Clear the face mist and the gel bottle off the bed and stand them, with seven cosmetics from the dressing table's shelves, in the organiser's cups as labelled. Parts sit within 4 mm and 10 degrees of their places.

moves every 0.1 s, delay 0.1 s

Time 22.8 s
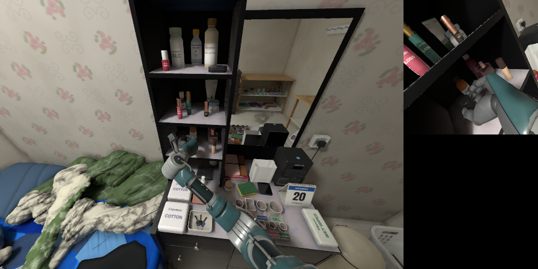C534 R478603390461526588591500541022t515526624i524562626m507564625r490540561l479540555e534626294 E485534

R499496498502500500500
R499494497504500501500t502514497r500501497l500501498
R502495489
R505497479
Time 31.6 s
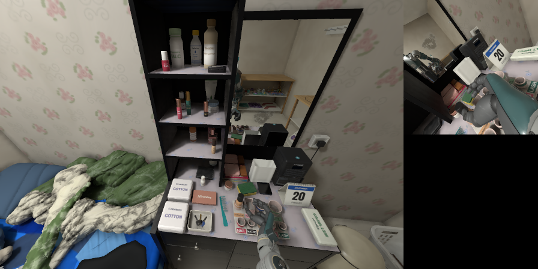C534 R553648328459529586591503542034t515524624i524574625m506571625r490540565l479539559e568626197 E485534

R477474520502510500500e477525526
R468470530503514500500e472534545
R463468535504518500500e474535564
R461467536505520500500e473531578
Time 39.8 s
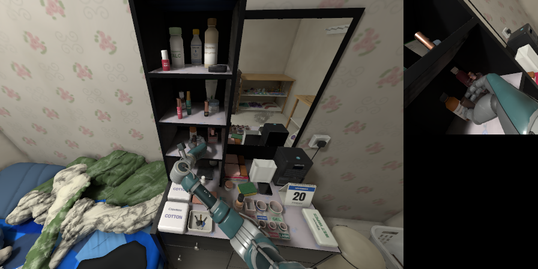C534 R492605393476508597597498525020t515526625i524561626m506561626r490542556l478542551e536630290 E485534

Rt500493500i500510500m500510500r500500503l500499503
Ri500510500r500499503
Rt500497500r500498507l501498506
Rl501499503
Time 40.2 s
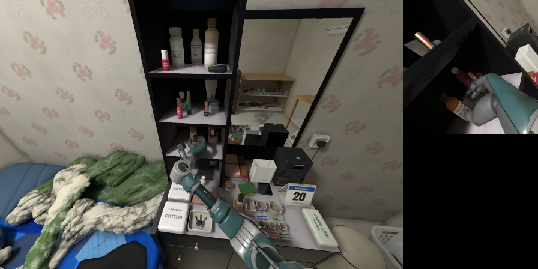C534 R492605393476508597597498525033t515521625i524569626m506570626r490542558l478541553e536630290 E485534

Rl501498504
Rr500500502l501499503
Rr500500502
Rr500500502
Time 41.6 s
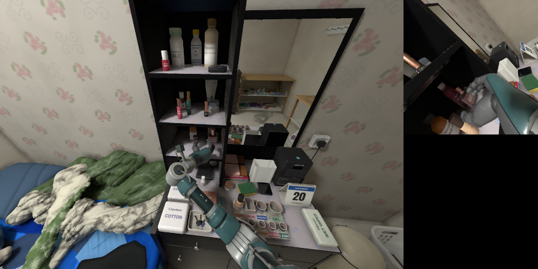C534 R502604383502509600600500498042t515518625i524575626m506575626r490540566l479539559e532632287 E485534

R516496487500516500500
R508498492500509500500
hold
R500499499
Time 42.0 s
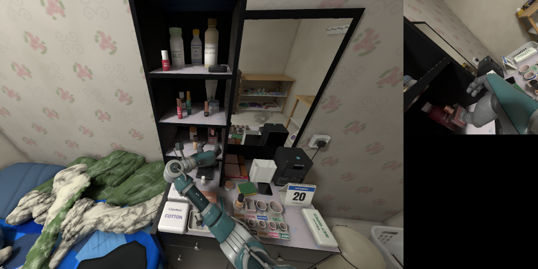C534 R510602377524509597597500475042t515518625i524575626m506575626r490540566l479539559e528631287 E485534

hold
hold
hold
R500499507
R502499515
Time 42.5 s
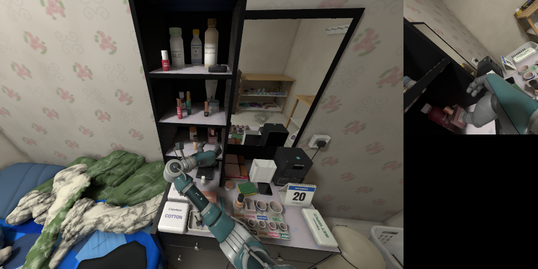C534 R510602378525509596597500475042t515518625i524575626m506575626r490540566l479539559e528631287 E485534

R502499520
R502499522500500499500
R502499522
R502499522e498488515
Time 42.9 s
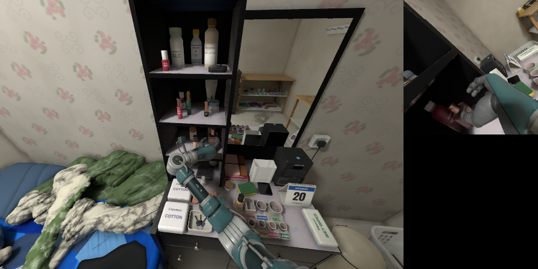C534 R512602387525509596597499475042t515518625i524575626m506575626r490540566l479539559e527628291 E485534

R502499522
R502499523
R502499523500500500500
R503499522
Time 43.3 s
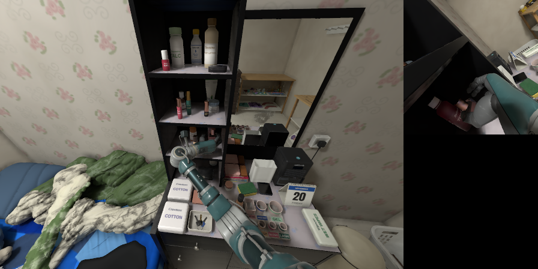C534 R513602398525509596597500475042t515518625i524575626m506575626r490540566l479539559e525623297 E485534

R503499519
R503499515
R502499508500500500500
hold
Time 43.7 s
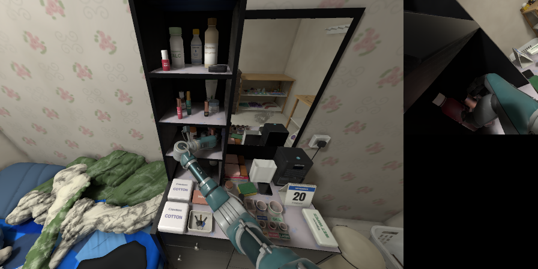C534 R515602406526509596597500474042t515518625i524575626m506575626r490540566l479539559e523618302 E485534

hold
R499499498
Rt500505500i500496500m500496500
Rt500507500i500494500m500494500
Rt500507500i500494500
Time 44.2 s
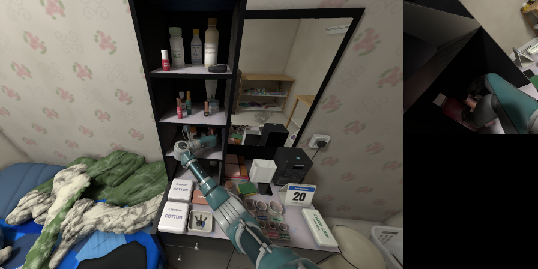C534 R515602406526509596597500474041t515519625i524575626m506574626r490540566l479539559e523617302 E485534

Rt500507500i500494500m500494500
Rt500506500i500494500m500500499
Rt500506500i500493500
Rt500505500i499493500
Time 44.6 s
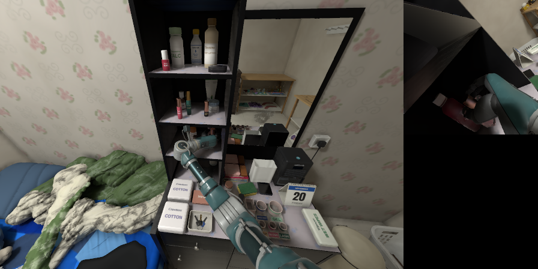C534 R515602406526509596597500474025t515528625i524567626m506568626r490540566l479539559e523617302 E485534

Rt500502499i499497499m500499500
Rt501508497i499495498m500496499r500500499
Rt501515495i499492497m500493498r500500497l501501498
Rt502518494i499490497m500492498
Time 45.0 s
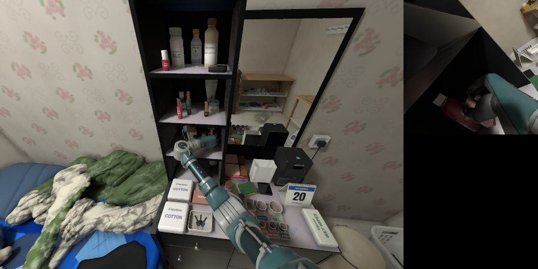C534 R515602406526509596597500474022t515530625i524565626m506569625r490540566l479539559e523617302 E485534

Rt501516495i498489497r500500497l501501497
Rm500494498r500500497
Rl500500498
Rr500500497l500500498
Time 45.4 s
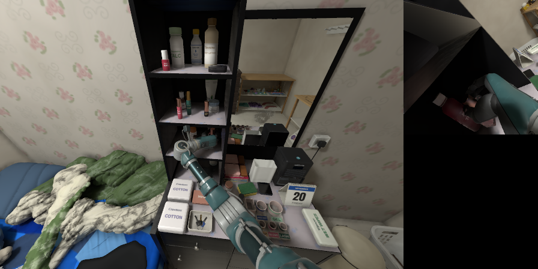C534 R515602406526509596597500474019t515532624i524565626m506567624r490540562l479540556e523617302 E485534

hold
R499498499501500500500r500501497l500501498
R499496499502500499500
R499495498503500499500r500501498l500501498
R499494496503500499500
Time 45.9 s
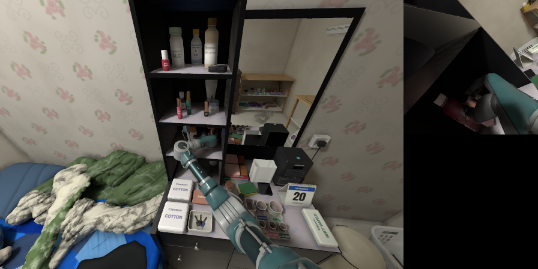C534 R515601406526507596597500474019t514532624i524564626m506567624r490541558l478541553e523617302 E485534

R498496489t503516495r500501498l500501498
R496498480
R494499471
R494498465r500501499
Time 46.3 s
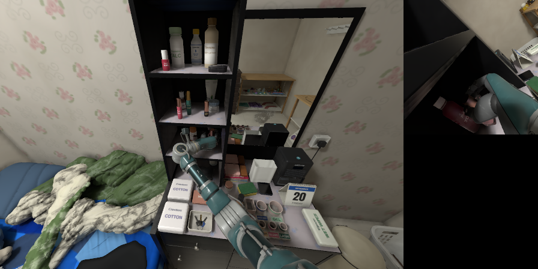C534 R513600400525505597597499474019t514532624i524564626m506567624r490542556l478542551e524620300 E485534

R495499463e508516484
R496499463e509514485
R496500464500500500500
R496499464
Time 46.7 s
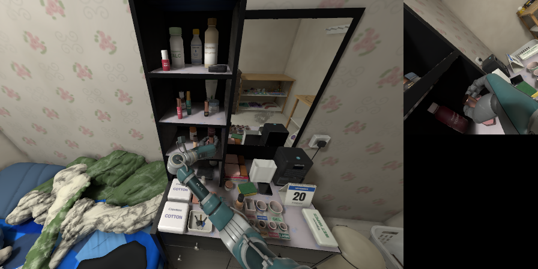C534 R511600385525506597597500475019t514532624i524564626m506567624r490542556l478542551e527627293 E485534

R495499464500500500500
R495499464
R495500465500500500500
R497501467500499500500e507509486
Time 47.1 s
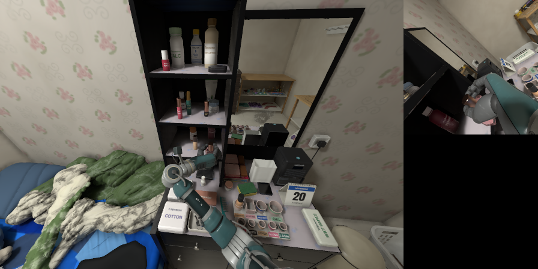C534 R509600370525506597597500475019t514532624i524564626m506567624r490542556l478542551e529633285 E485534

R509506472500495500500
R526512475500491500500t504516495m499494498
R542518477500485500500e560516455
R553522479501480499500e579509443
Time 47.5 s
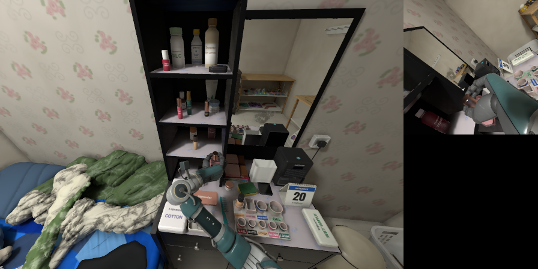C534 R516604358514507599599500486019t514532624i524564626m506567624r490542556l478542551e539638275 E485534

R558523480501476499500e599490441
R556523482501475500500e609465446
R547520486500476500500
R536517490500478499500e571448459
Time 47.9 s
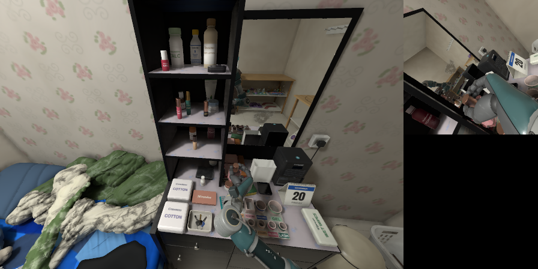C534 R538615350479506597598500521019t515532624i524564626m506566624r490542556l478542551e579634251 E485534

R530515492500480499500e534468445
R528515493499480499500e505488432
R528515492499479499500e490497436
R528516492500478499500e486500451
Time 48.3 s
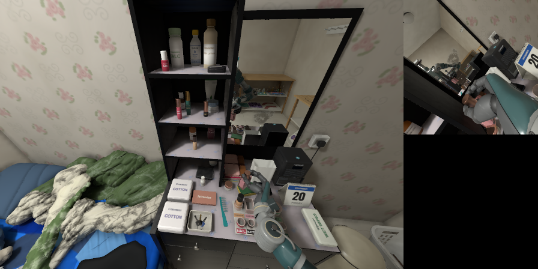C534 R550622347449507586586500551019t515532624i524564626m506566624r490542556l478542551e596619228 E485534

R526518493500476499500e486502468
R522520494500474499500e491503486
R515520494500473500500e501500503
R509520495500473500500e511495516
